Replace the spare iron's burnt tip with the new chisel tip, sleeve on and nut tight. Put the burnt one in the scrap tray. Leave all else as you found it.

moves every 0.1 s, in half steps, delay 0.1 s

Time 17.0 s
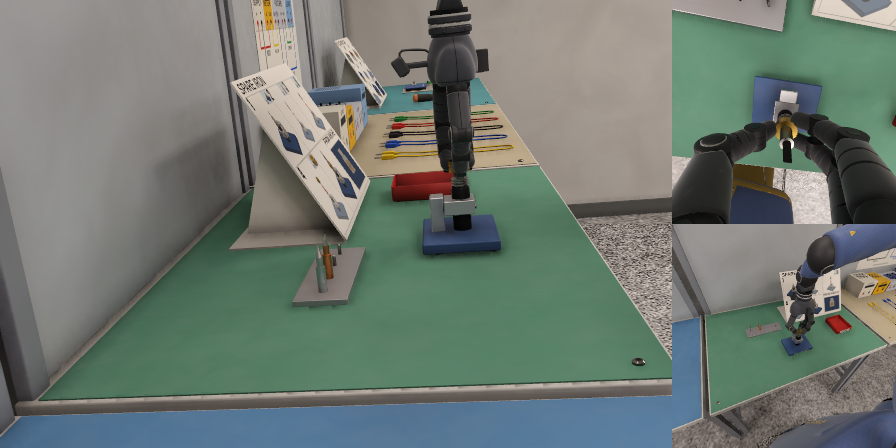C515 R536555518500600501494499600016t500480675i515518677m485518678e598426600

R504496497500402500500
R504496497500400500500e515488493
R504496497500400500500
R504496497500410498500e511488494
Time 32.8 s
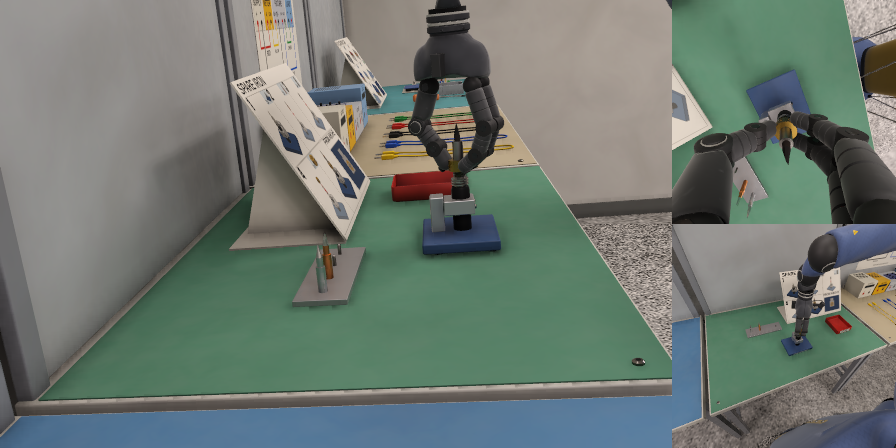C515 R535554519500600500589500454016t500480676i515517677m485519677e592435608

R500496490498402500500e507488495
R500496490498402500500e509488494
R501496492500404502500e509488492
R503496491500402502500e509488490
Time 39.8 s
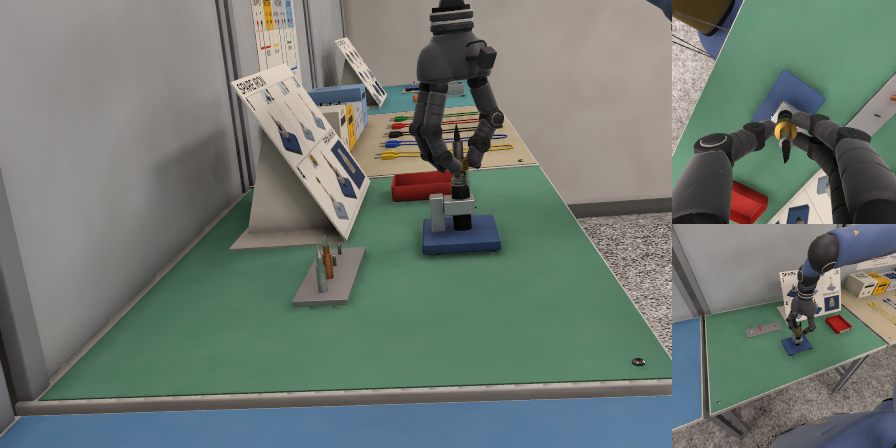C515 R536554518500600500409500458022t500477677i515519678m485523678e587443613

R500498498502436500500t500514496i500492497m500489497
R500496498502414500500t500522491i500486493m500483494
R498498498500406500500t500525489i500484493m500482493e510492498
R498496498500402500500
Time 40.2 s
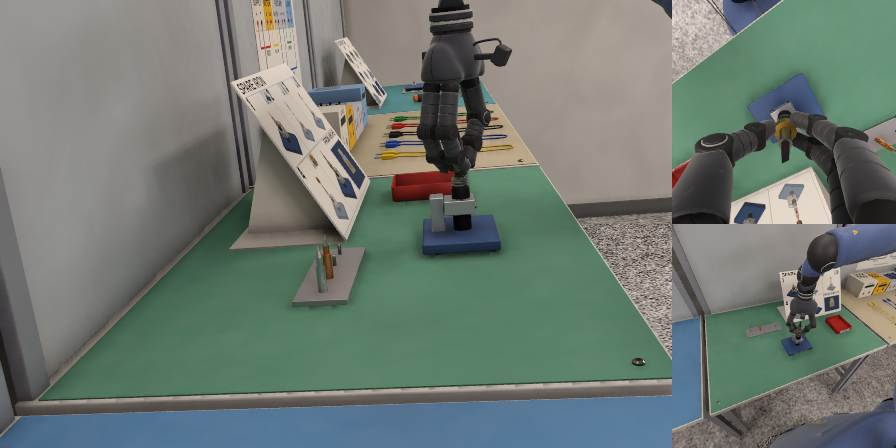C515 R536554518500600501442501419016t500479677i515516677m485519678e587441611

R498496498500404500500t500525489i500485494e512490498
R497496496500404500500
R497496496500404500500m500483494e510488498
R497496494500404500500
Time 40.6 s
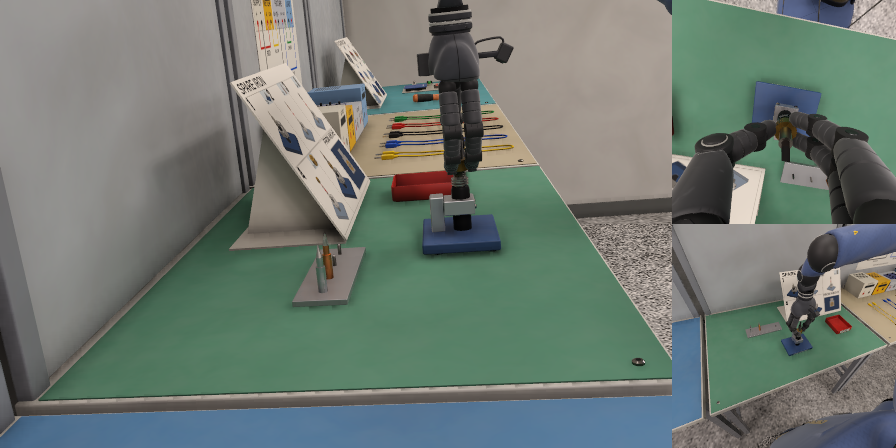C515 R536554519500600501508501400016t500479676i515516677m485519677e590439610

R497496494500404500500e510488496
R497496494498402500500
R497496492498402502500e511488496
R497496492500402502500e511486492
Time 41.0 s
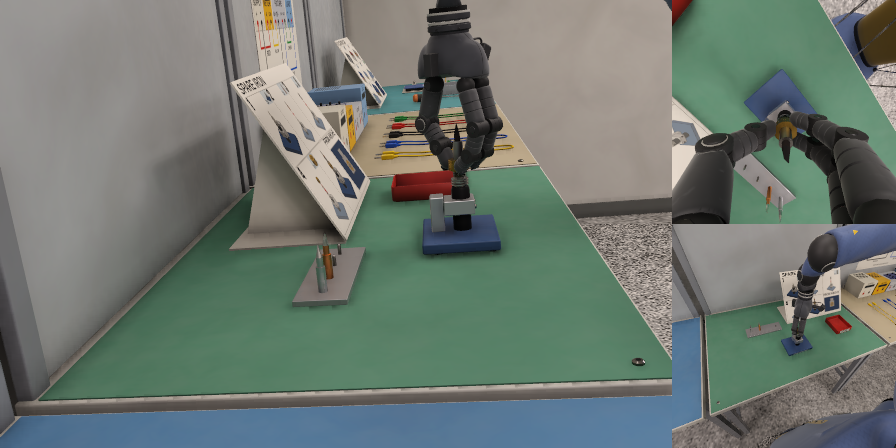C515 R535554519500600500571500430016t500480676i515516677m485519678e591436609

R499496492500404500500e509488492
R498496490500402500500e507492495
R500496490500404500500e507490495
R501496492500404500500e509488494
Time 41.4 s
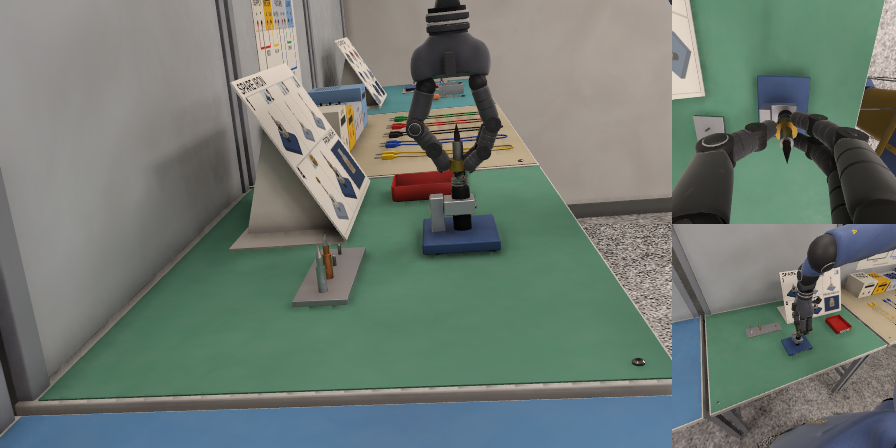C515 R535554519500600501600500494016t500480676i515517677m485519678e593433607

R503496491500404500500e509488494
R503496491498404500500t500523489m500481492e511490496
R503496491498402500500e511490496
R505496491500402502500e509490494
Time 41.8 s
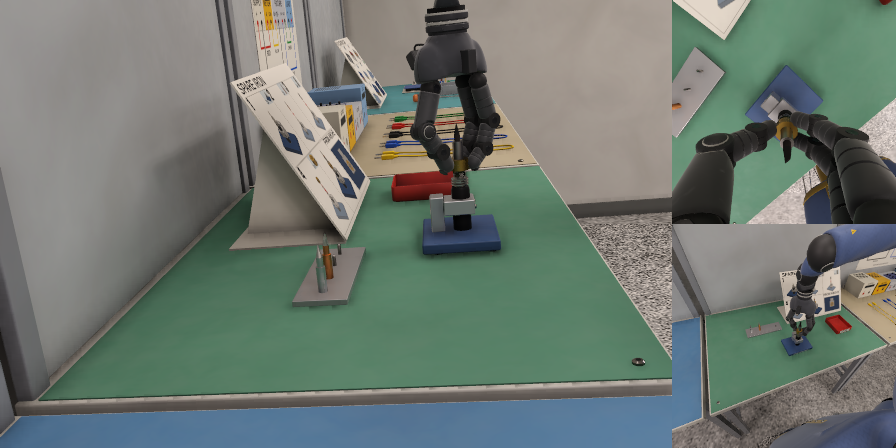C515 R535554518500600500580500560016t500481676i515517677m485520678e595430604

R505496493500402502500e509488494
R505496493500404500500
R505496495498404500500e511490494
R505496495498402500500
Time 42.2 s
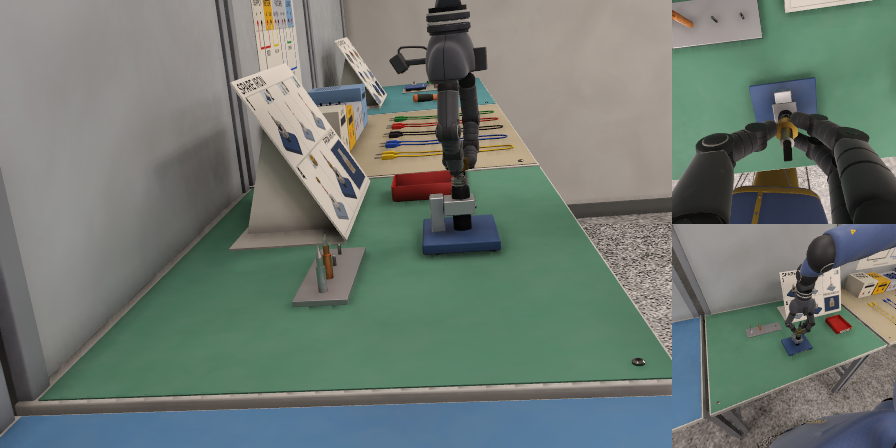C515 R535554518500600501522500598016t500481676i515518677m485520678e597427602

R506496497500404500500e513488492
R504496497500404500500
R504496497500402500500e513488492
R504496499500404500500
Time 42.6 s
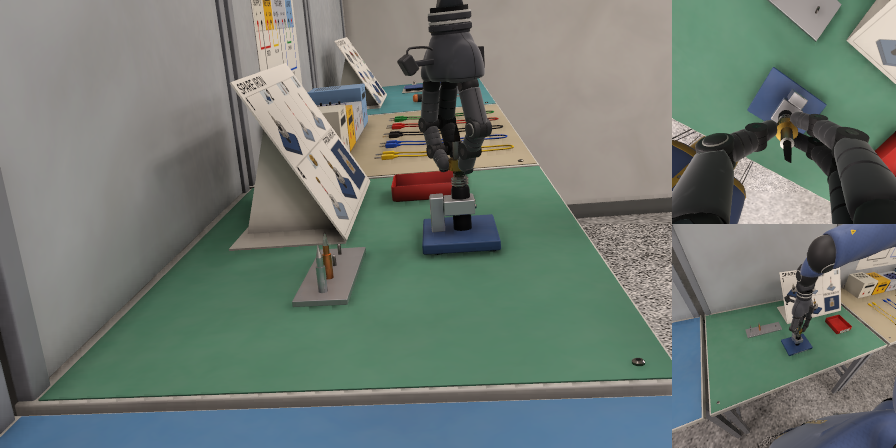C515 R536554517500600500452500588016t500481676i515517677m485520678e599424599

R502496500500410500500e513488492
R502496500500420498500
R502496500500438498500
R500496500500468500500
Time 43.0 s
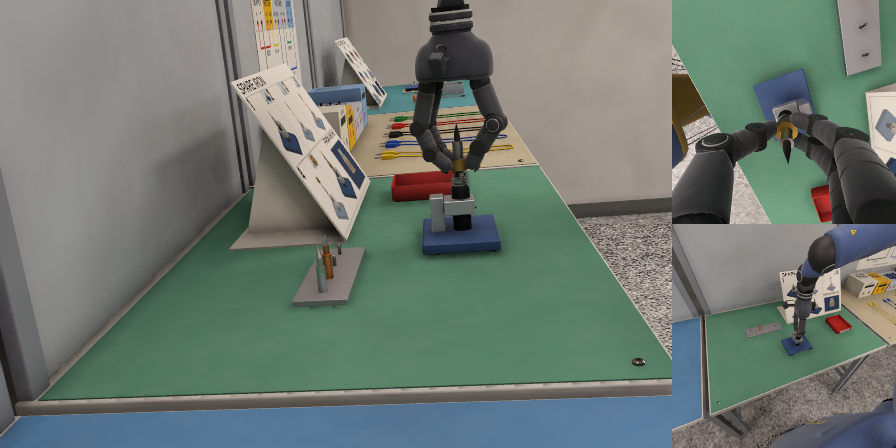C515 R536554518500600501410500543016t500481676i515517677m485520678e602421597

hold
hold
Rt500519492i500487495m500484494
R500496498500504500500t500507497i500495498m500494498
Rt500499500i500501500m500501500
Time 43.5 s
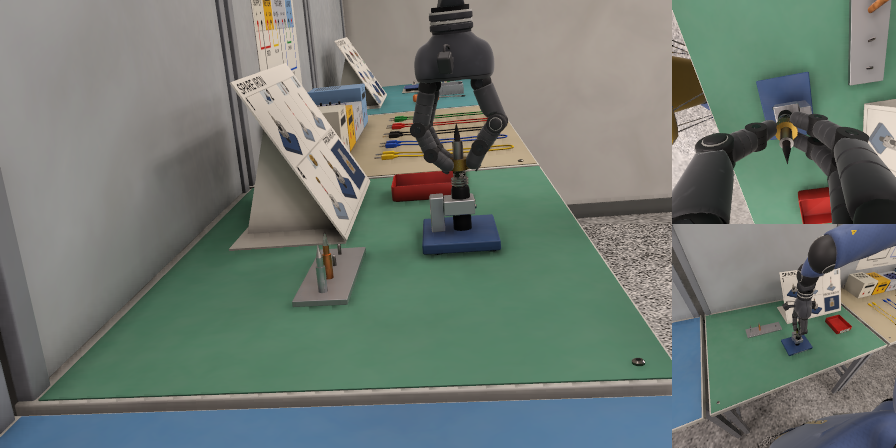C515 R536554518500600500406500535016t500480676i515517677m485520678e602421596

R500496498500508500500t500498500i500502500m500502500
R502496498500522500500t500498500i500503500m500503500e498502502
R502498498500542500500t500497500i500504500m500504500
R501498496500566500500t500496499i500507500m500505500
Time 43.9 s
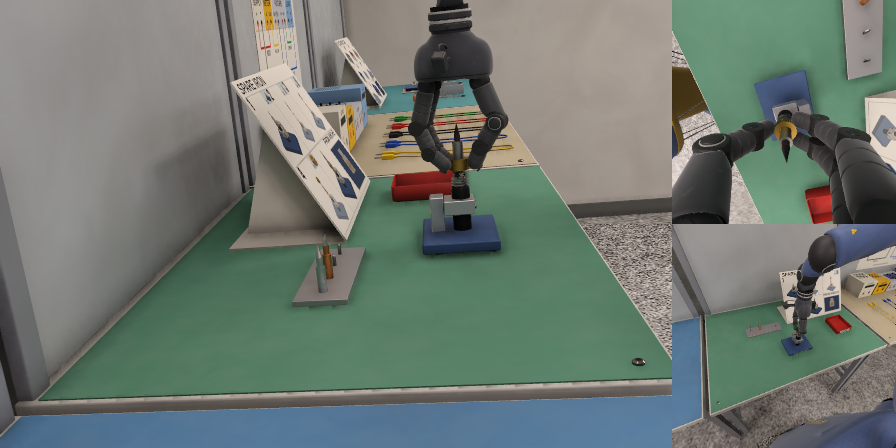C515 R536554518500600500411500546022t500476677i515520677m485523678e602421597

R499498496500586500500t500496500e488516514
R499498496500596500500t500498500m500501500
R501498496500598500500e488516514
R500498498500600500500
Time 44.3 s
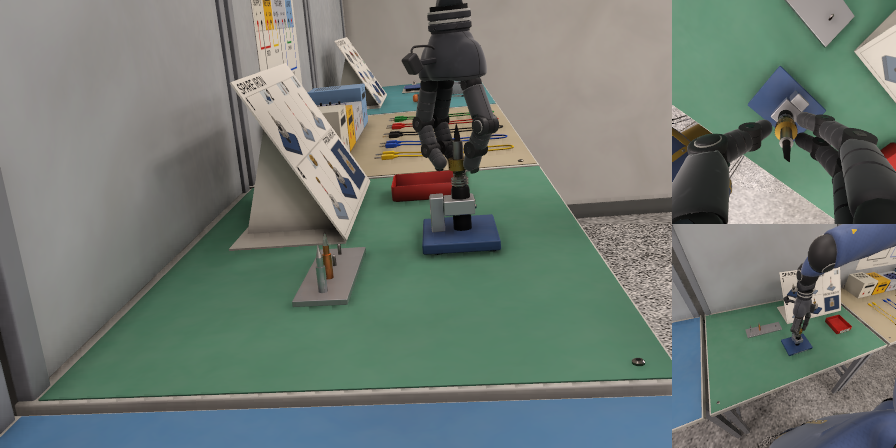C515 R536554518500600500455500589031t500473676i515526677m485526678e600424599

R499498496502598500500
R499498496502598500500e488516510
R499498496500596500500
R500498498500598502500e492514514
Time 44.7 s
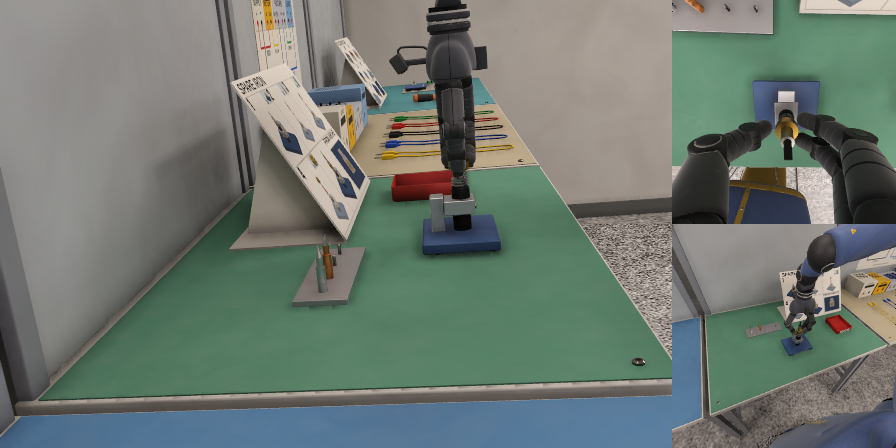C515 R535554517500600500526500597031t500473676i515526677m485526678e598427602

R500498500500598500500
R500498498500596500500e488514512
R500498500500598500500
R502498500502598500500e490514510
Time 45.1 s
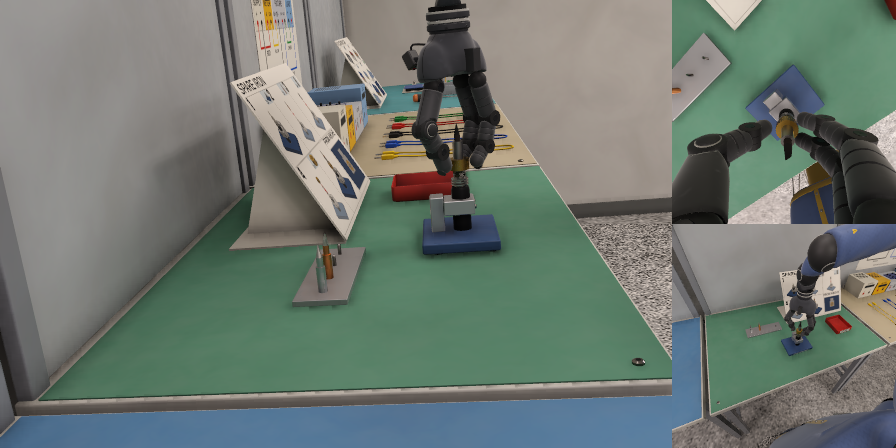C515 R535554518499600500583501556031t500473676i515526677m485526678e596430604

R502498500502598500500
R502498498500598500500e490516510
R502500498500598500500
R502500500500598500500e491514510
